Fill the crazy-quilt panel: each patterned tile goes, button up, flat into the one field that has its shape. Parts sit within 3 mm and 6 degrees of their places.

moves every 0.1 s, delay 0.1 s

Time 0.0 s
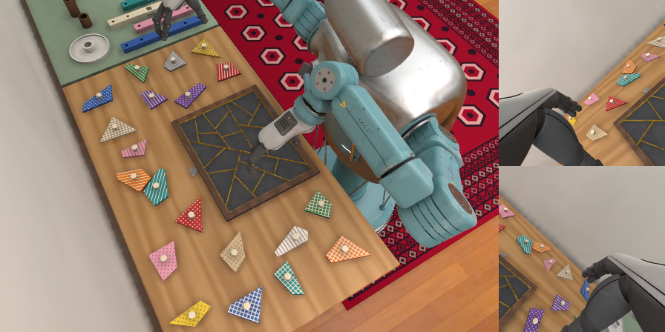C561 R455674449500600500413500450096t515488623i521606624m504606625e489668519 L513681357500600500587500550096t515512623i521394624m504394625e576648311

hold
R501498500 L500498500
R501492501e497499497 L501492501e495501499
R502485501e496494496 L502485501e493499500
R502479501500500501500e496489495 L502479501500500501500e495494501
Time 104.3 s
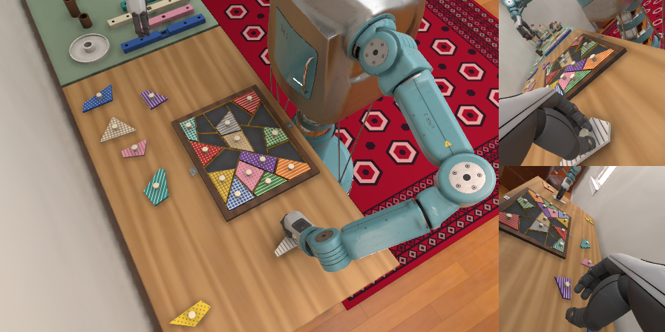C561 R418702480500600500509500400025t515527624i521567625m504566625e458659558 L529738331500600500557500418008t515465624i522443626m504443625e600661332

L492473520500509500500
L486478538500517500500e491503497
L480486553501524500500e479515495
L477494561501528500500e467524494
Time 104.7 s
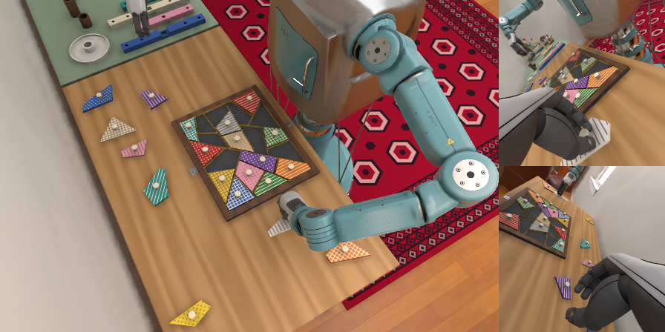C561 R418702480500600500509500400025t515527624i521567625m504566625e458659558 L523729345500600500538500408007t515465624i522443626m504443625e597662331

L476499564500530500500e456532496
L475500565500531500500e448533499
L475499566500531500500t500496500m500503499e439533504
L476500566501530500500e433530510
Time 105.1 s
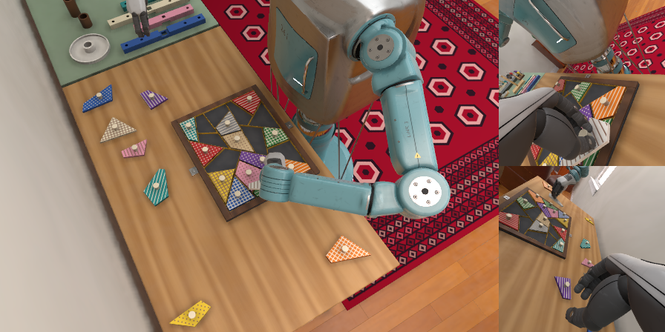C561 R418702480500600500509500400025t515527624i521567625m504566625e458659558 L514728368500600500500500400007t516465624i522444626m504442626e582672330

L476500566501530500500
L476500566500530500500
L475500566500530500500
L475500566501530500500
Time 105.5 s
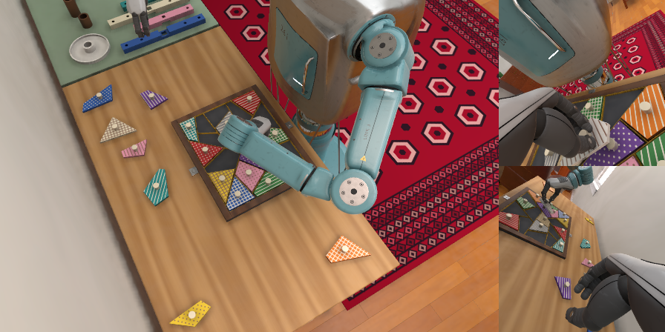C561 R418702480500600500509500400025t515527624i521567625m504566625e458659558 L502729399500600500453500412007t515465625i522445625m504442626e545686340

L476500565501530500500
L477502563500529501500e437500556
L481507554500524501500
L487514538500517501500
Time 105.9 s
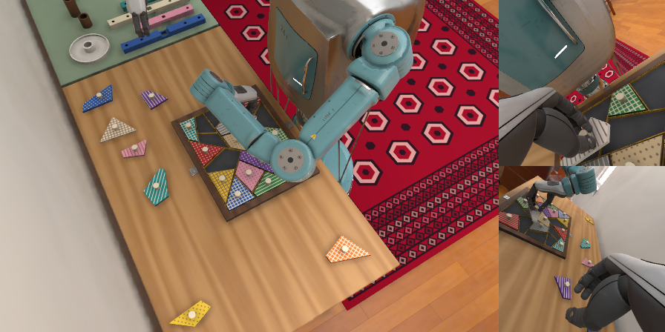C561 R418702480500600500509500400025t515527624i521567625m504566625e458659558 L493729421500600500424500435007t515465625i522445625m504442626e524688356

L493518521501510500500
L497518508
L499512502
hold
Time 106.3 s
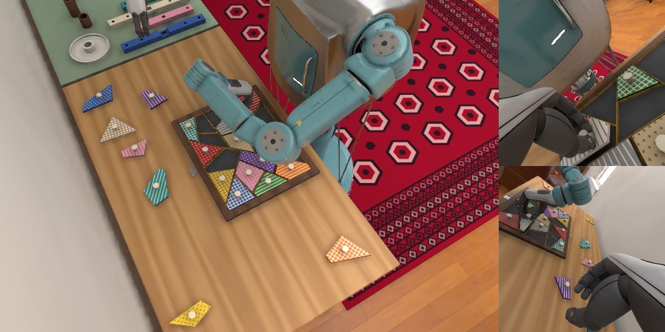C561 R418702480500600500509500400025t515527624i521567625m504566625e458659558 L490737429501600500417501445007t515465625i522445625m504442626e516690369

L500501500500500501500
hold
hold
L500501499500499500500
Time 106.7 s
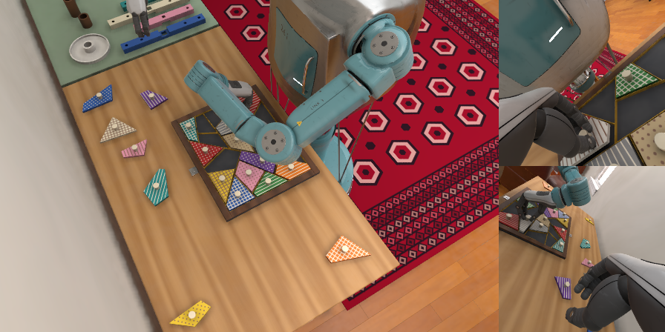C561 R418702480500600500509500400025t515527624i521567625m504566625e458659558 L490737429500600500417500445007t515465625i522445625m504442626e516690369

L500503498500498500500t499496498i499501499
L500507498
L501510499
L500508499
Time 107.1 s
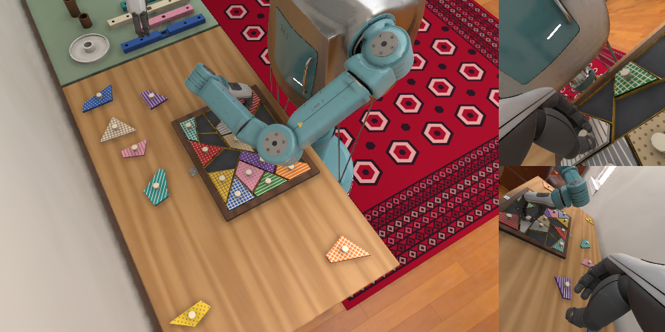C561 R418702480500600500509500400025t515527624i521567625m504566625e458659558 L490739429500600500418500443007t515465624i521444625m504442626e517690368

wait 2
L500501500
hold
Lt499498499i500501500m500501499
L499500500t500499500i500499500m500500501
Lt500501500m500499500
Lt500502500i500498500m500498500
Lt500502500i500498500m500497500
Lt500503500i500497500m500496500
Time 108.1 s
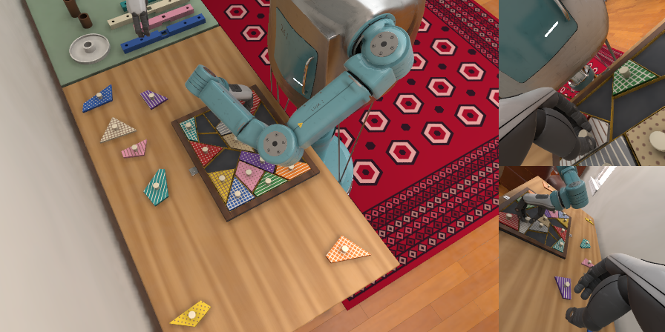C561 R418702480500600500509500400025t515527624i521567625m504566625e458659558 L490740429500600500418500443009t515466624i521443625m504441625e517691368

L500498499t500508500i500491500m500491500
L500495499t500509500m500490500
L503489495500499500500t500505500m500495500
L508482487500497500500t500501500
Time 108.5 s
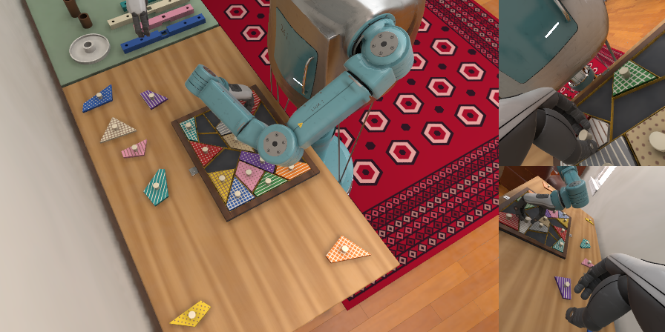C561 R418702480500600500509500400025t515527624i521567625m504566625e458659558 L490739428500600500418500443024t515473624i521435625m504433625e517691368

L517479472500493500500m500502500
L526479456500489499500t500499500
L533482445500487499500e547490445
L536485441500486499500
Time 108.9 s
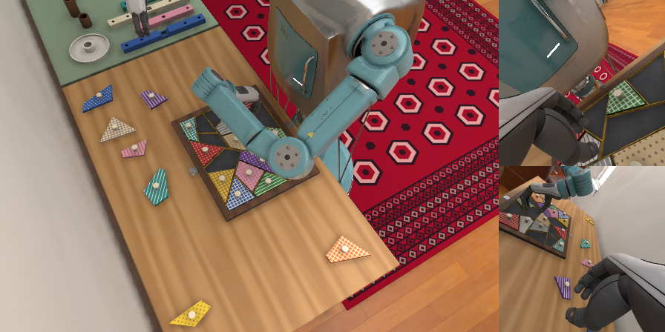C561 R418702480500600500509500400025t515527624i521567625m504566625e458659558 L497731418500600500423500436026t515474624i521433625m504433625e525689356

L537489439500485499500
L537492439500485499500
L537495439500486500500
L537498439500486499500
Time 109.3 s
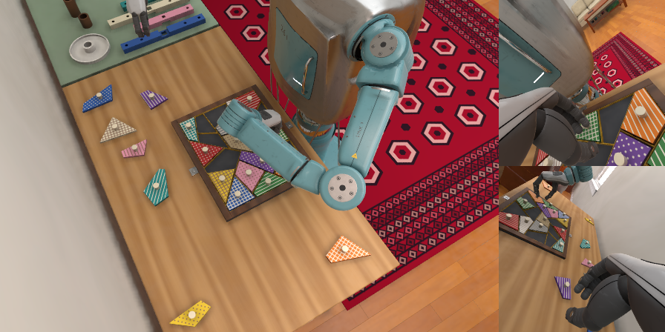C561 R418702480500600500509500400025t515527624i521567625m504566625e458659558 L513726393500600500438500421026t515474624i521433625m504433625e552683336

L537500439500485499500
L537500438500485499500
L537500438499486500500
L536500438499486500500
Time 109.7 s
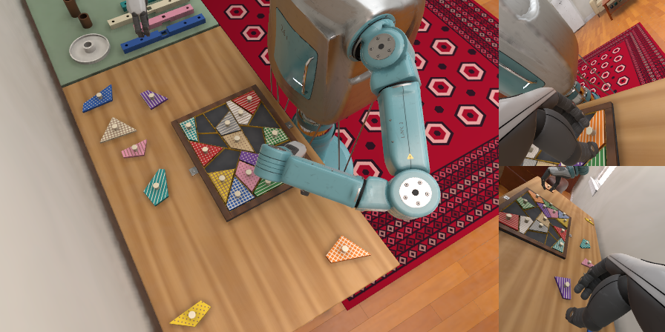C561 R418702480500600500509500400025t515527624i521567625m504566625e458659558 L529725368500600501456501410026t515474624i521433625m504433625e582671329

L536500439499485499500
L536500439500485499500
L536500441500486500500
L533500446499487500500
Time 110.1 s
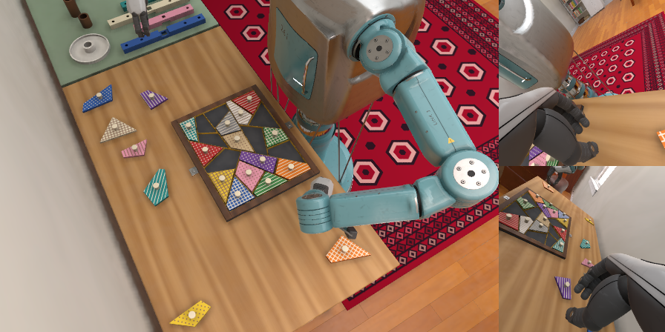C561 R418702480500600500509500400025t515527624i521567625m504566625e458659558 L546725339500600501479501402026t515474624i521433625m504433625e603656332

L526500458499490500500
L516500474499494499500
L507500487
hold
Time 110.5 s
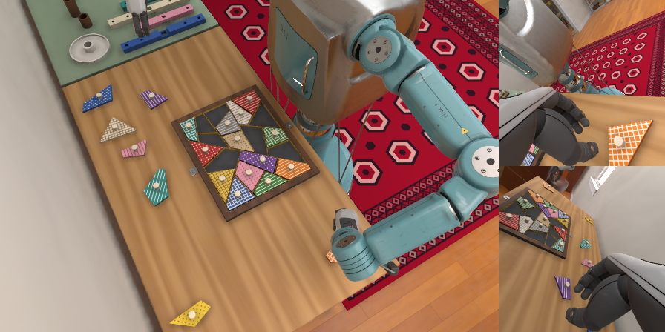C561 R418702480500600500509500400025t515527624i521567625m504566625e458659558 L555725325500600500491500400026t515474624i521433625m504433625e605653334

L500501500500500500500
hold
L500500500
L501502500
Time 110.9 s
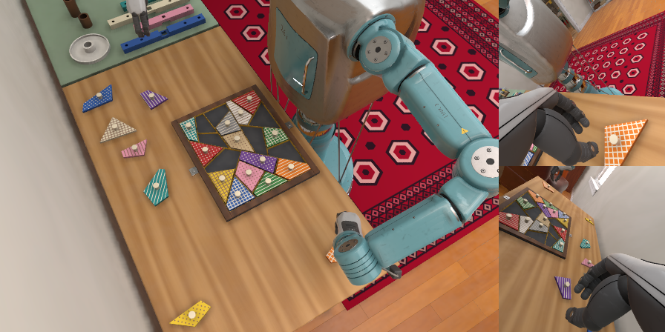C561 R418702480500600500509500400025t515527624i521567625m504566625e458659558 L556725324500600500492500400026t515474624i521433625m504433625e605653333

L506515499
L511529498
L511534498
L508532499t500498500i500502500m500503500
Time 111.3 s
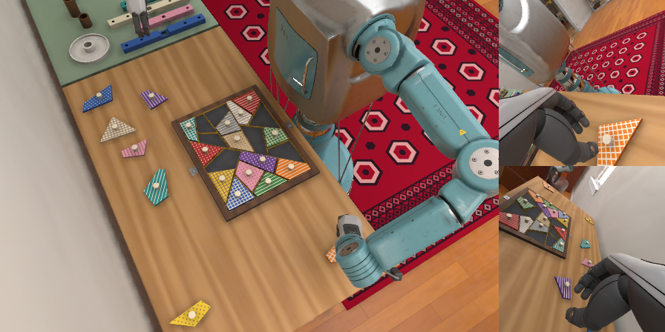C561 R418702480500600500509500400025t515527624i521567625m504566625e458659558 L558731323500600500492500400026t515474624i521433625m504433625e605654333

L504523499t500496500i500504500m500505500
L502514500t500496500i500504500m500505500
L500506500t500496500i500504500m500505500
Lt500496500i500504500m500505500
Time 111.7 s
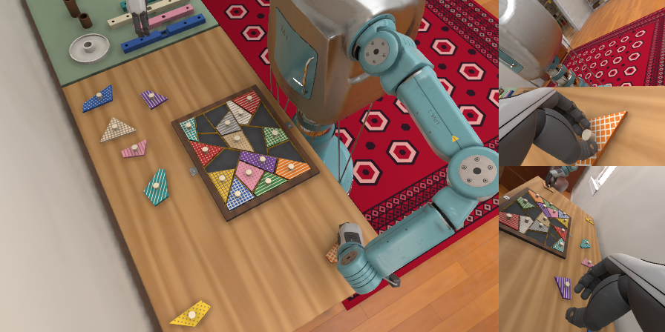C561 R418702480500600500509500400025t515527624i521567625m504566625e458659558 L560741323500600500492500400019t515471624i521436625m504437625e603658333

Li500504500m500505500
Lt500496500i500505500m500506500
Lt500496500i500505500m500506500
Lt500501500i501500500m500506500
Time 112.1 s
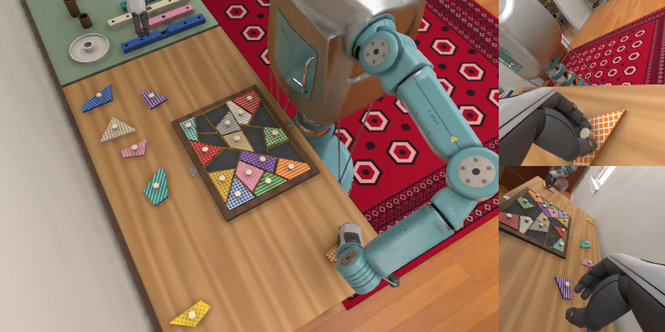C561 R418702480500600500509500400025t515527624i521567625m504566625e458659558 L560742323500600500492500400010t515467624i521440625m504443626e603658333

Lt500497499i500502499m500501499
L500496500t500495499i500503499
L500490500t500494498i499504499
L499482502t500495499
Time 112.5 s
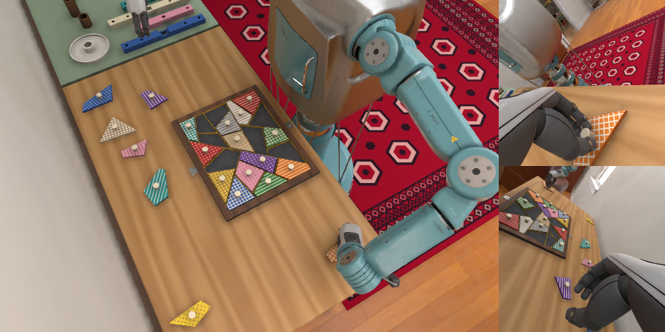C561 R418702480500600500509500400025t515527624i521567625m504566625e458659558 L560741323500600500492500400008t515467624i521441625m504447625e603658333

L497475507m501501500
L491473518500502500500t501496499
L484477532500505500500
L479485545500508500500
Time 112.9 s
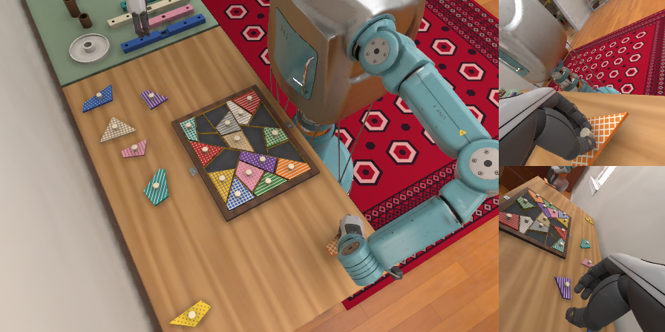C561 R418702480500600500509500400025t515527624i521567625m504566625e458659558 L558731328500600500490500401007t515466624i521441626m504446625e606652334

L475494553500509500500
L473499557501509500500
L472500557501509500500
L472500557501509500500e474523492
